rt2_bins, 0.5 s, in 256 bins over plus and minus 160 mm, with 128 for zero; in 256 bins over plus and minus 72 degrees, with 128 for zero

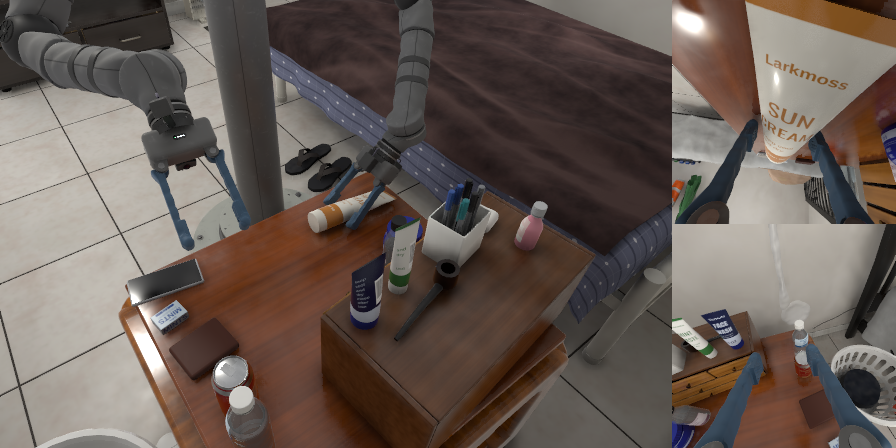R 695 -252 319, 84 5 -54, 6 -100 0, 68. L 468 71 23, 10 -70 -71, 99 15 0, 80. Camera 1197 -306 812, -63 31 -71, 43 90 1

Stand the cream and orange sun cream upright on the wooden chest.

0 128 128 128 128 128 128 114 128 128 128 128 128 128 143
